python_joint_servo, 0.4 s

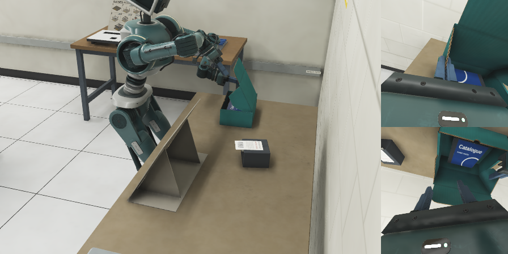R joints 111 24 -98 124 -112 88 76, 434 -43 1062, 63 -1 -77, -34 90 -29, 60. L joints 68 43 -106 127 -21 -90 106, 488 150 948, 98 5 -20, 6 -100 3, 2. Torso joints 394. Base. Camera 749 -1937 1757, -22 86 -46, 97 25 1
right.servo_j([1.937, 0.417, -1.712, 2.171, -1.962, 1.529, 1.323])
right.gripper.move(0.060)
left.servo_j([1.179, 0.756, -1.850, 2.216, -0.362, -1.574, 1.846])
left.gripper.move(0.002)
torso.move(0.394)
base.move(0.000, 0.000, 0.000)

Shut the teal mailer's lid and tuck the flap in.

right.servo_j([2.003, 0.360, -1.647, 1.968, -1.722, 1.505, 0.882])
left.servo_j([1.178, 0.758, -1.848, 2.215, -0.355, -1.569, 1.849])
left.gripper.move(0.000)
